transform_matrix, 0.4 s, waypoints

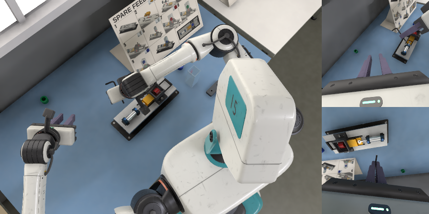R 462 114 158, 39 5 -92, 5 100 8, 5. L 451 321 218, 52 -37 -77, -57 -82 0, 28. Base. Camera 0 277 1197, 30 -24 -92, -53 -85 4
right matrix: -0.920 0.046 0.389 0.462 0.072 0.996 0.053 0.114 -0.385 0.076 -0.920 0.158; gripper: 0.005
left matrix: 0.631 -0.573 0.523 0.451 -0.438 -0.820 -0.369 0.321 0.641 0.004 -0.768 0.218; gripper: 0.028
base: 0.000 0.000 0.000

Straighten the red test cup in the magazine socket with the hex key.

right matrix: -0.847 -0.210 0.489 0.442 -0.166 0.977 0.132 0.123 -0.505 0.031 -0.862 0.186; gripper: 0.000
left matrix: 0.648 -0.593 0.477 0.449 -0.444 -0.804 -0.396 0.314 0.618 0.045 -0.785 0.225
